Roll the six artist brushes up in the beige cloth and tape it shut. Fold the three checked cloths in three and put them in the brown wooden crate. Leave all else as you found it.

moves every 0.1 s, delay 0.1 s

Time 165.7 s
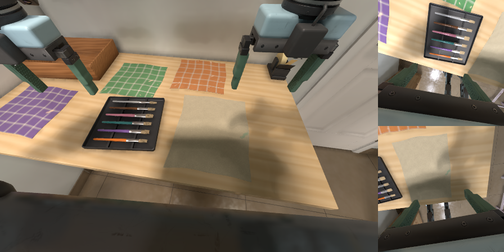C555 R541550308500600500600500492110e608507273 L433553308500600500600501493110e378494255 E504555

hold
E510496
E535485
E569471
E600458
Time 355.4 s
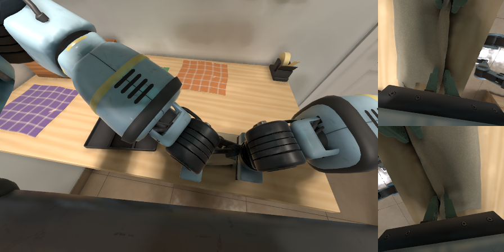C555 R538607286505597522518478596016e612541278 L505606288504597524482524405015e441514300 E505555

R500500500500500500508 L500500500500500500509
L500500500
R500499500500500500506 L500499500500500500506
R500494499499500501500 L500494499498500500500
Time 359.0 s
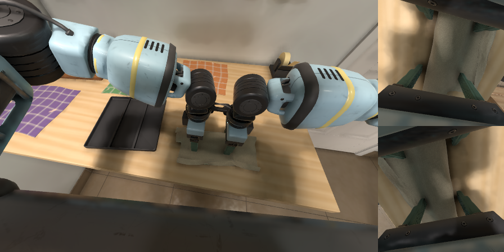C555 R535609306500600500519500598075e607542281 L507608311500600500481499402080e436525304 E505555

R499500499 L499500499
R499500499500500500493 L500500499500500500490
R500500498 L500500499500500500490
R500500498500500500490 L500499499500500500494
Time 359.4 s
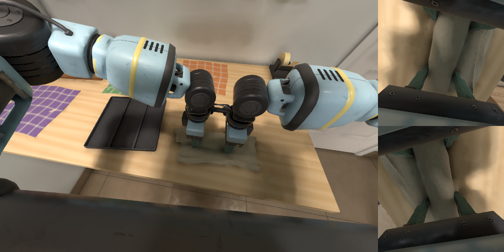C555 R534609305500600500519500598061e607542281 L507608310500600499481499402057e436525304 E505555

R500500498500500500490 L500499499
R499500498500500500496 L500500499500500500492
L500500498
R500500499
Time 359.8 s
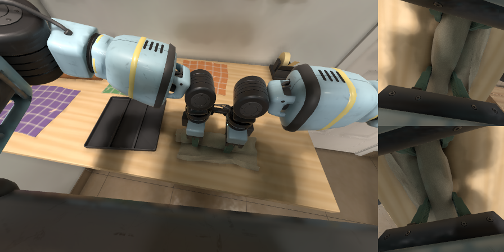C555 R534609304500600500519500598047e607542281 L507608310500600500482499402043e436525304 E505555

L500500499500500500503
hold
hold
hold
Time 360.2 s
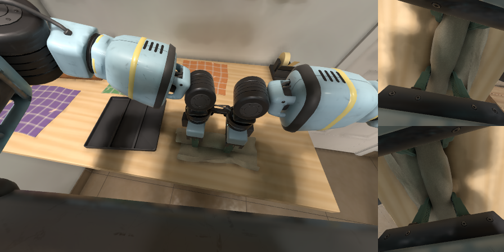C555 R534609304500600500519500598047e607542281 L507608309499600500481500402046e436525304 E505555

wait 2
R500500500500500500495 L500500500500500500495
hold
R500500500500500500495 L500500500500500500495
L500500500500500500495
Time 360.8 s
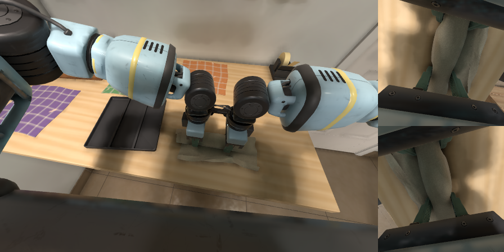C555 R534609304500600500519500598042e607542281 L507608309499600499481499402041e436525304 E505555

R500500500500500500495 L500500501
L500501501500500500495
R500501500500500500495
L500501500500500500495
